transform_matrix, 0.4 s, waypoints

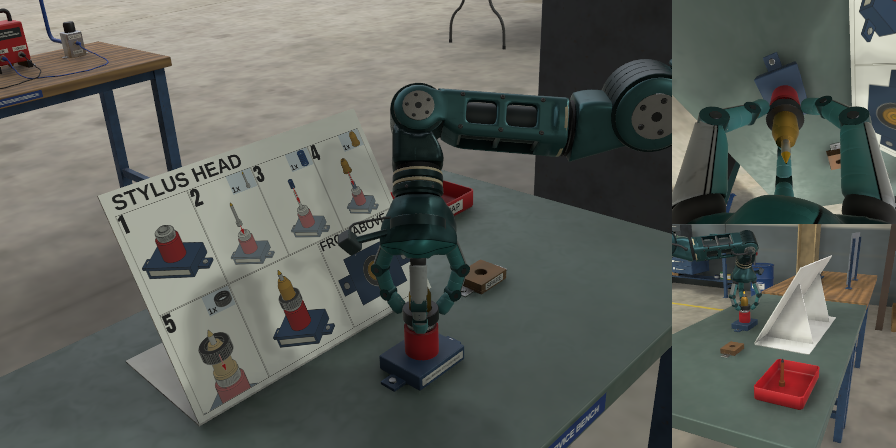R 474 403 946, 0 0 -100, 62 -78 0, 44, tips 0 -29 152, 28 16 152, -26 15 152. Camera -39 997 1448, 67 -60 -43, -69 -71 -8
matrix: 0.781 0.624 0.001 0.474 0.624 -0.781 0.001 0.403 0.001 0.000 -1.000 0.946; gripper: 0.044; thumb: 0.000 -0.029 0.152; index: 0.028 0.016 0.152; middle: -0.026 0.015 0.152

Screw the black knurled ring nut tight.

matrix: 0.993 -0.120 -0.004 0.475 -0.120 -0.993 -0.002 0.402 -0.004 0.002 -1.000 0.946; gripper: 0.024; thumb: 0.000 -0.009 0.144; index: 0.004 0.002 0.141; middle: -0.001 0.000 0.140
